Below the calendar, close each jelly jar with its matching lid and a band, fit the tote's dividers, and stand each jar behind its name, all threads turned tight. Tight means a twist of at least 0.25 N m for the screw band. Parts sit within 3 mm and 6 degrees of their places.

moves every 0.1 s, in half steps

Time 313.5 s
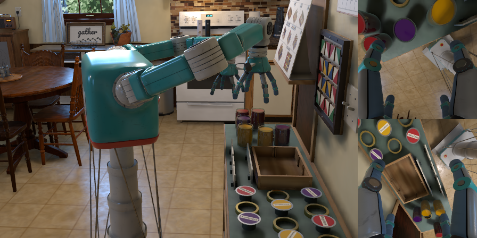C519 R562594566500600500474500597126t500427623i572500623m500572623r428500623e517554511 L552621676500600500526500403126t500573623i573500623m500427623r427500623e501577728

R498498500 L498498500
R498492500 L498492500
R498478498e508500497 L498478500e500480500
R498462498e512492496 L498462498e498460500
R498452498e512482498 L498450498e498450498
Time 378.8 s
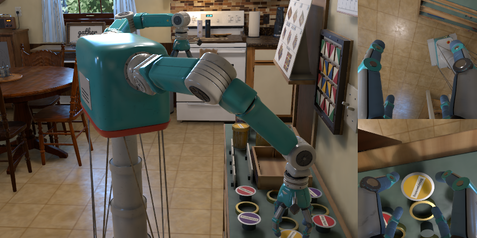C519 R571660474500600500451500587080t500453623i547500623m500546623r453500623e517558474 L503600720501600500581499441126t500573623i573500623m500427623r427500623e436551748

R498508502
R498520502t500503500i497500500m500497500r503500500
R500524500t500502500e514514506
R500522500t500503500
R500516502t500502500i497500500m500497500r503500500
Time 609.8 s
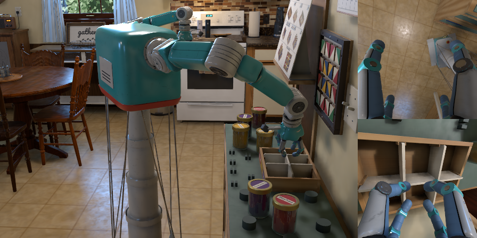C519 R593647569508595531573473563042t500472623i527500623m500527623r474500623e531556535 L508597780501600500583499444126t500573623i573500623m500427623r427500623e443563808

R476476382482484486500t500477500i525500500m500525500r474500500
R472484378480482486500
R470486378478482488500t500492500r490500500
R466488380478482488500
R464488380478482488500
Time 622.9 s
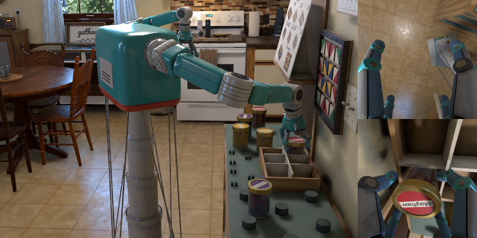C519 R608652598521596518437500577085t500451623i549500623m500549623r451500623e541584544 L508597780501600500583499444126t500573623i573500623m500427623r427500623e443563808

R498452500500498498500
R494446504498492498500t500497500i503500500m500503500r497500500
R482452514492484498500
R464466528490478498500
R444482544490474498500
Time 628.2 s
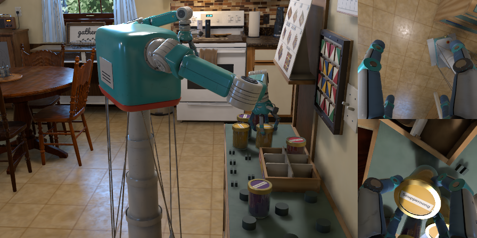C519 R585646628519598508408514537063t500460623i537500622m500537622r461500623e550588555 L508597780500600500583499444126t500573623i573500623m500427623r427500623e443563808

R494412456500506500500i470499489m499470489r533499488
R492408444500510500500i470499489m499470489r533499488
R492416426500518502500i470498489m499470489r533498488
R492430414498526504500i470498489m499470489r533498488
R498452402498534504500i470498490m499470489r533498488e444410452
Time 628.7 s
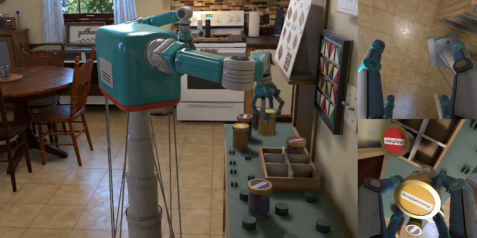C519 R584625610518598505414514549063t500460623i537500622m500537622r461500623e542569542 L508597780500600500583499444126t500573623i573500623m500427623r427500623e443563808

R506472396500536504500i470498490m499470489r533498488e440406462
R518494398500536504500i470498490m499470489r533498488
R530510406498534502500i470498489m499470489r533498488
R546524422498528502500i470498489m499470489r533498488
R562532438500520502500i470498489m499470489r533498488
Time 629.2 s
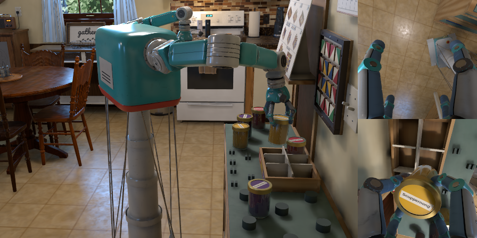C519 R590625584516599499433512573063t500460623i537500622m500537622r461500623e531554536 L508597780501600500583499444126t500573623i573500623m500427623r427500623e443563808

R564534460500512502500i470498489m499470489r533498488
R558528476i470498489m499470489r533498488
R546518490500502498500i470498489m499470489r533498488
R530510496i470497489m499470489r533498488
R514502498i470497489m499470489r533497488
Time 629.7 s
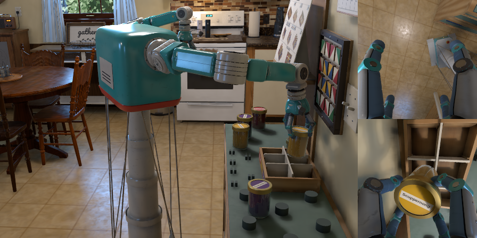C519 R605634578515599498438511577063t500460623i537500622m500537622r461500623e537566539 L508597780501600500583499444126t500573623i573500623m500427623r427500623e443563808

Ri470497489m499470489r533497488
Ri470497489m499470489r533497488
Ri470497489m499470489r533497488
Ri470497489m499470489r533497488
Ri470497489m499470489r533497488
Ri470497489m498470489r533497488
Ri470497489m498470489r533497488
R498496500i470497489m498470489r533497488
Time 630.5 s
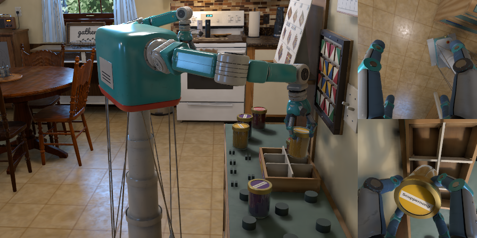C519 R605634578516599498438511577063t500460623i537500622m500537622r461500623e537567539 L508597780501600500583499444126t500573623i573500623m500427623r427500623e443563808

Ri470497489m498470489r533497488
Ri470497489m498470489r533497488
Ri470496489m498470489r533496488
Ri470496489m498470489r533496488
R498496500500500496500i470496489m498470489r533496488
R500504500500500492500i470496489m498470489r533496488
R500512498498500488500t500524492i470496489m498470489r533496488
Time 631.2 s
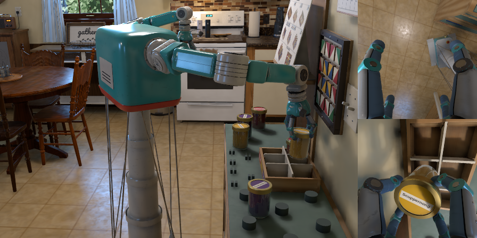C519 R606635578519598498438513577063t500460623i537500622m500537622r461500623e537567539 L508597780501600500583499444126t500573623i573500623m500427623r427500623e443563808

R498522500498500490500i470496489m498470489r533496488
R498532500i470496489m498470489r533496488
R498542500i470496489m498470489r533496488
R498542500i470496489m498470489r533496488
R498536500i470496489m498470489r533496488
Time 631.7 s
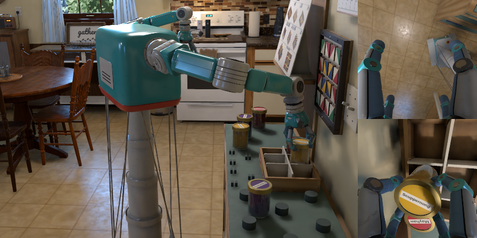C519 R606646578523597497438516577063t500461622i537500622m500537622r461500623e537572539 L508597780501600500583499444126t500573623i573500623m500427623r427500623e443563808

R498528500i470496489m498470489r533496488
R498520498i470496489m498470489r533496488
R498512500i470496489m498471489r533496488
R498504500i470496489m498471489r533496488
Ri470496489m498471489r533496488
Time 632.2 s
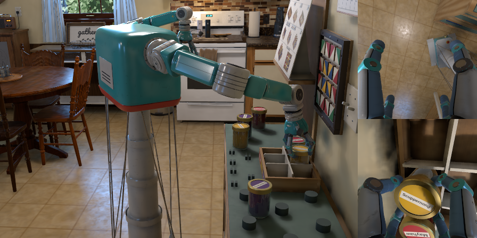C519 R606651577523597497439517577063t500461622i537500622m500537622r461500623e537575539 L508597780501600500583499444126t500573623i573500623m500427623r427500623e443563808

Ri470496489m498471489r533496488
Ri471496489m498471490r533496488
Ri471496489m498471490r533496488
R498496500i471496490m498471490r533496488
Ri471496490m498471490r533496488
R500496500i471496490m498471490r533496488
Ri471496490m498471490r533496488
R498494500i471496490m498471490r533496488
Ri471496490m498471490r533496488
Ri471496490m498471490r533496488
Ri471496490m498471490r533496488
R498498500t500517495i479497494m498479494r524497493
Rt500505499i493499499m499494499r507499499
Rt500499500i501500500m500501500r499500500
Rt500498500i502500500m500502500r498500500
Rt500497500i503500500m500503500r497500500
Rt500496500i505500500m500505500r496500500
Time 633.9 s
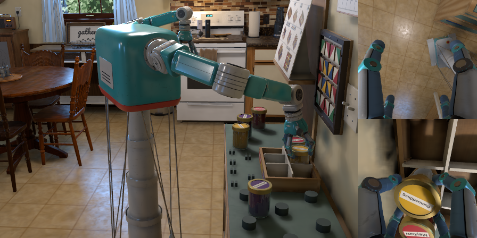C519 R605651577523597497438517577070t500457622i540500623m500540623r458500623e537575539 L508597780501600500583499444126t500573623i573500623m500427623r427500623e443563808

Rt500492500i510500500m500510500r492500500
Rt500494500i508500500r494500500
Rm500506500
hold
R500494500t500500501
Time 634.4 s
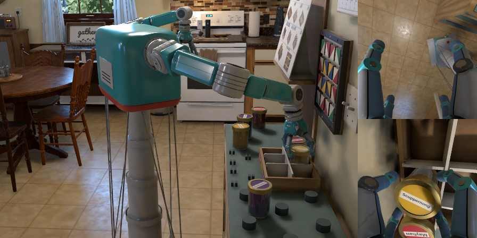C519 R605651578523597497438516577085t500451622i549500623m500549623r452500623e537575539 L508597780501600500583499444126t500573623i573500623m500427623r427500623e443563808

R500480500
R498466498500502500500
R492458498500506500500
R482456492500514500500t500497500i503500501m500503501r497500501
R464462472502526502500
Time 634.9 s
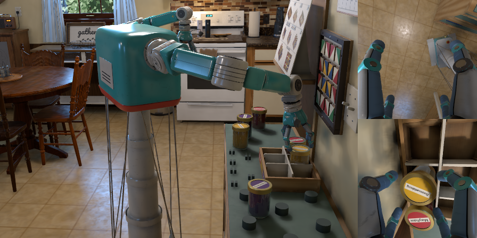C519 R603642576523597496445516582087t500450623i550500623m500550623r450500623e536569538 L508597780501600500583499444126t500573623i573500623m500427623r427500623e443563808

R444472450502534504500m500502500r497500500
R432482426502536504500i501500500
R426490408502536502500
R422494398500534502500
R422496394500532502500
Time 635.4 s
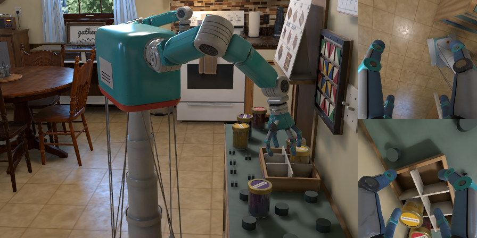C519 R584639553518598490474514596090t500448623i552500623m500551623r448500623e524542536 L508597780501600500583499444126t500573623i573500623m500427623r427500623e443563808

R424498392500532502500
R426498392500532502500
R428500396500530500500
R432500402500528500500
R440502416500524500500
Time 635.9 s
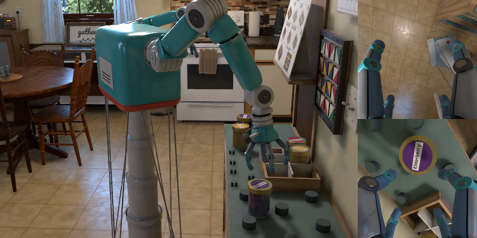C519 R564639525514598486502514599090t500448623i552500623m500551623r448500623e519526542 L508597780501600500583499444126t500573623i573500623m500427623r427500623e443563808

R454504434500520500500
R468508454500514500500
R480510472498508500500
R488506488
hold
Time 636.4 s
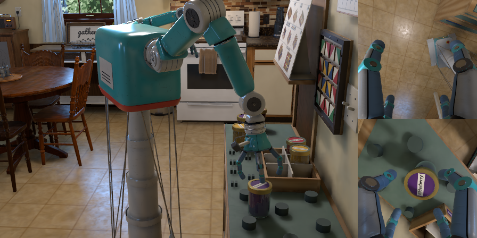C519 R558641516513598484511515598090t500448623i552500623m500551623r448500623e518526541 L508597780501600500583499444126t500573623i573500623m500427623r427500623e443563808

R500498500
hold
R500502500
R500516500
R498530498t500502500i499500500m500498500r502500500
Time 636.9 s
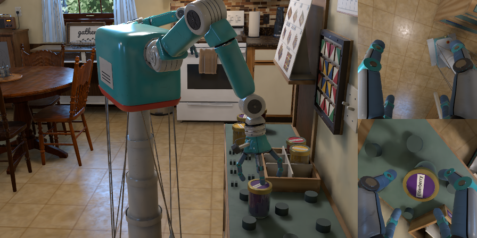C519 R558644516513598484511515598090t500448623i552500623m500551623r448500623e518528540 L508597780501600500583499444126t500573623i573500623m500427623r427500623e443563808

R498538498t500506500i493500500m500492500r508500500
R500538498t500501500i499500500m500498500r501500500
R498530500t500504500i494500500m500494500r506500500
R498518500t500498500i502500500m500503500r497500500
Rr498500500
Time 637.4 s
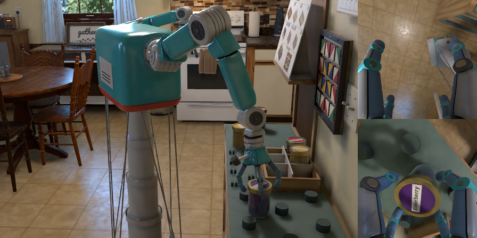C519 R558652516513598484511515598082t500451623i548500623m500547623r452500623e521535538 L508597780501600500583499444126t500573623i573500623m500427623r427500623e443563808

hold
Rt500501500i499500500m500499500r501500500
Rt500505500i495500500m500495500r505500500
hold
Rt500504500i495500500m500495500r505500500
Rt500504500i495500500m500495500r505500500
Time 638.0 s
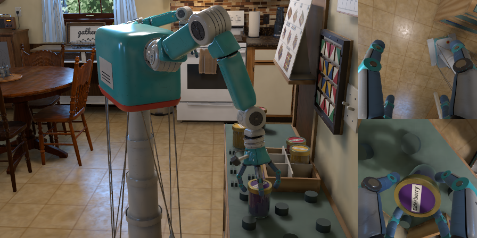C519 R558652516513598484511515598077t500455623i545500623m500545623r455500623e521535538 L508597780501600500583499444126t500573623i573500623m500427623r427500623e443563808

Rt500505500i495500500m500495500r505500500
Ri495500500m500495500r505500500
Rt500501500i495500500m500495500r505500500
Rt500499500i500500499m500499500r501500500
Rt500510498i486500497m500487497r513500497
Rt500520495i474500493m500475493r526500493
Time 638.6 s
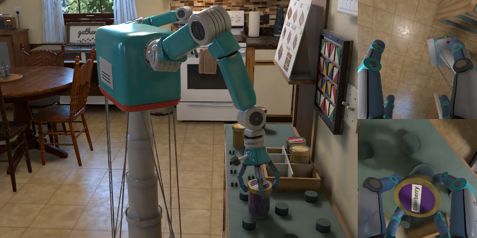C519 R558652516513598484511515598069t500458623i541500623m500540623r460500623e521535538 L508597780501600500583499444126t500573623i573500623m500427623r427500623e443563808

Rt500526492i465500487m500466487r534500487
Ri468500488m500469488
Rm500470489r533500488
hold
hold
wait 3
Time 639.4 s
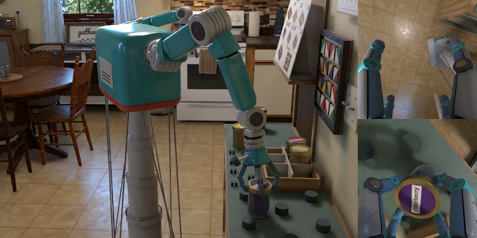C519 R558653516513598484511515598063t500460623i538500622m500537622r461500622e521535538 L508597780501600500583499444126t500573623i573500623m500427623r427500623e443563808

hold
R498480506
R498464512
R498446520500498500500i468499489r532499488e484458516
R500436530500496500500i468499489r532499488
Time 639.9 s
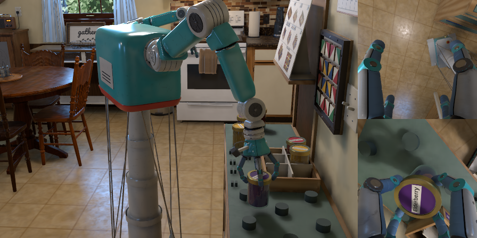C519 R558645519513598484510515598063t500460623i538500622m500537622r461500622e520529540 L508597780501600500583499444126t500573623i573500623m500427623r427500623e443563808

R510430538500492500500i468499489r532499488
R522434542502488502500i468498489r532498488
R542446546502482502500i468498489r532498488
R556462546502476500500i468498489r532498488
R574478546502472500500i468498489r532498488
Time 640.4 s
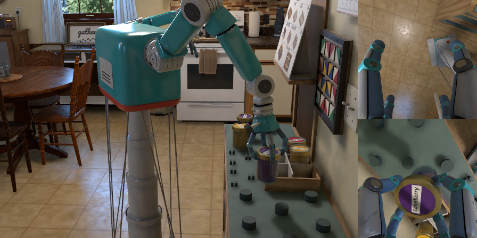C519 R568632531515598487494514599063t500460623i538500622m500537622r461500622e516521544 L508597780501600500583499444126t500573623i573500623m500427623r427500623e443563808

R588490548502468502500i468498489r532498488
R592494552500462502500i468498489r532498488
R590494558502458500500i468498489r532498488
R582494564502456500500i468498489r532498488
R574494566500456500500i469498489m499470489r532498488
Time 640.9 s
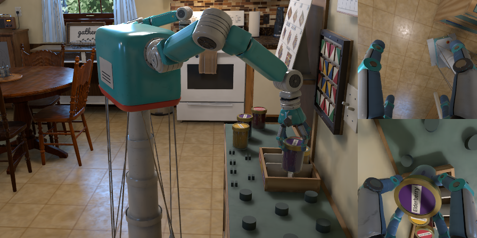C519 R593631547516599494457512590063t500460623i538500622m500537622r461500622e523538537 L508597780501600500583499444126t500573623i573500623m500427623r427500623e443563808

R562496560500460500500i469497489m499470489r532497488
R548500550500468500500i469497489m499470489r532497488
R530504536500478500500i468497489m499470489r532497488
R518506522502486500500i468497489m499470489r532497488
R506504510i469497489m499470489r532497488
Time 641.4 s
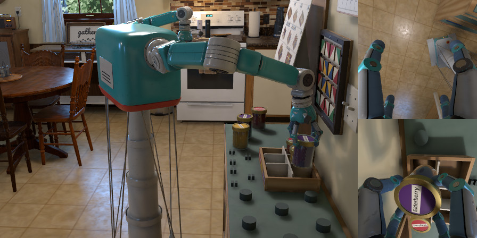C519 R603634557516599498438511578063t500460623i538500622m500537622r461500622e530556535 L508597780501600500583499444126t500573623i573500623m500427623r427500623e443563808

R500498502500498500500i469497489m499470489r532497488
R498494500i469497489m499470489r532497488
Ri468497489m499470489r532497488
Ri469497489m499470489r532497488
Ri469496489m499470489r532496488
R498496498i469496489m499470489r532496488
Ri469496489m499470489r532496488
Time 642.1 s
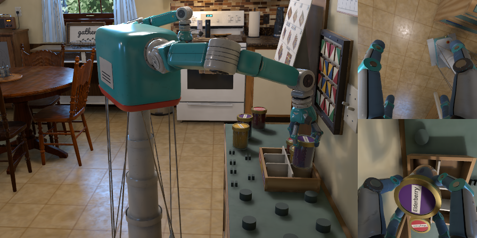C519 R603634557516599498438512577063t500460623i538500622m500537622r462500622e530557535 L508597780501600500583499444126t500573623i573500623m500427623r427500623e443563808

R498496498i469496489m499470489r532496488
Ri469496489m499470489r532496488
Ri469496489m499471489r532496488
Ri469496489m499471489r532496488
R498496500500500498500i469496489m499471489r532496488
R498498500498500496500i469496489m499471489r532496488
R498504500498500492500i469496489m499471489r533496488
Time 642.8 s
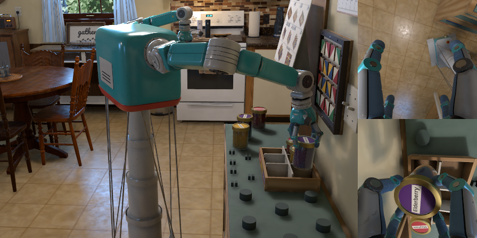C519 R603635557518598497438513577063t500460623i538500622m500537622r462500622e530556535 L508597780501600500583499444126t500573623i573500623m500427623r427500623e443563808

R498512500498500490500i469496489m499471489r533496488
R498524500t500524492i469496489m499471489r533496488
R498536500500500496500i469496489m499471489r532496488
R498542500i469496489m499471490r532496488
R498540500t500524493i469495489m499471490r533496488
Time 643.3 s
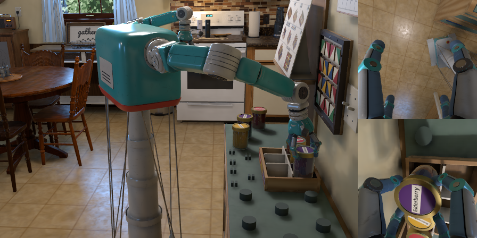C519 R603645557523597497439517577063t500460623i538500622m500537622r462500622e530560534 L508597780501600500583499444126t500573623i573500623m500427623r427500623e443563808

R498534500i469495489m499471490r533496488
R498526500i469495489m499471489r533495488
R498518500i469495489m499471490r533495488
R498508500i469495489m499471490r533495488
R498502500i469495489m499471490r533495488
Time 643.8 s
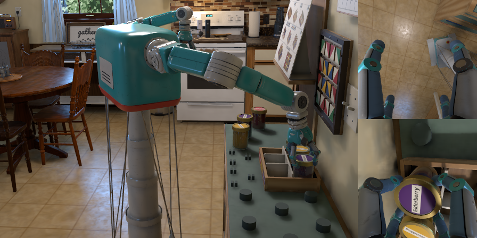C519 R603651557523597497439517577063t500460623i538500622m500537622r462500622e531566534 L508597780501600500583499444126t500573623i573500623m500427623r427500623e443563808

Ri469495489m499471490r533495488
R498500500i469495489m499471490r533495488
Ri469495489m499471490r533495488
Ri469495489m499471490r533495488
R498496500i469495489m499472490r533495488
Ri469495489m499472490r533495488
Ri469495489m499472490r533495488
Ri469495489m499472490r533495488
R498494500i469495489m499472490r533495488
Ri469495489m499472490r533495488
Ri469495489m499472490r533495488
Ri469495489m499472490r533495488
R500498500t500517496i477497494m499480494r524497493
Rt500505499i493499499m500494499r507499499
Rt500499500i501500500m500501500r499500500
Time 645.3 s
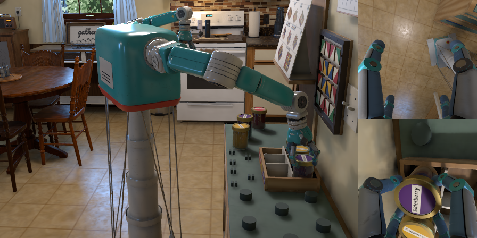C519 R603651557523597497439517577066t500459623i540500623m500538623r460500623e531566534 L508597780501600500583499444126t500573623i573500623m500427623r427500623e443563808

Rt500498500i502500500m500502500r498500500
Rt500497500i503500500m500503500r497500500
Rt500496500i504500500m500505500r496500500
Rt500492500i509500500m500511500r492500500
Rt500495500i507500500m500509500
hold
Rm500502500
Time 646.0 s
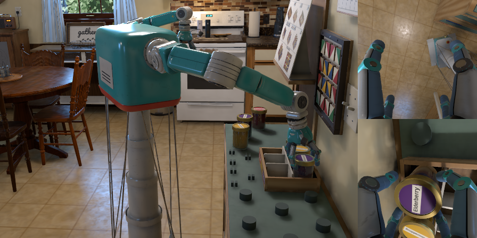C519 R603651557523597497439517577084t500451623i548500623m500548623r452500623e531566535 L508597780501600500583499444126t500573623i573500623m500427623r427500623e443563808

R498494500
R498480500
R498468500
R496458506500494502500
R494456518500490504500t500497500i503500500m500503500r497500500
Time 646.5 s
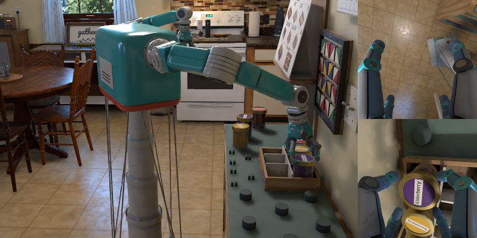C519 R603646558522597497437516576084t500451623i549500623m500549623r451500623e530562534 L508597780501600500583499444126t500573623i573500623m500427623r427500623e443563808

R488466544498486504500
R478480572498484504500
R472486596500484504500
R468490610500486504500
R466494618498486504500
